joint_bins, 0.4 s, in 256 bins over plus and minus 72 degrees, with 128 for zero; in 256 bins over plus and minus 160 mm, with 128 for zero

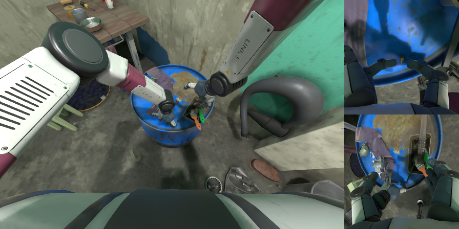R joints 168 -14 7 119 165 -20 -29, 672 -115 222, 46 16 -87, -41 -84 -36, 109, tips 0 -64 145, 23 63 147, 0 62 147, -23 62 147. L joints 126 -3 34 79 103 35 -57, 622 31 15, 0 0 -100, -68 -73 0, 19, tips 0 20 129, 23 -101 130, 0 -17 130, -23 -101 130. Torso joints 11. Camera 329 0 665, 47 0 -88, 1 -100 0

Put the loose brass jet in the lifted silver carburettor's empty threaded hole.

128 128 128 128 128 128 128 221 128 128 128 128 128 128 128 128 128 128 128 128 125 127 128 125 128 128 127 38 128 128 128 128 128 128 128 128 128 128 128 128 128
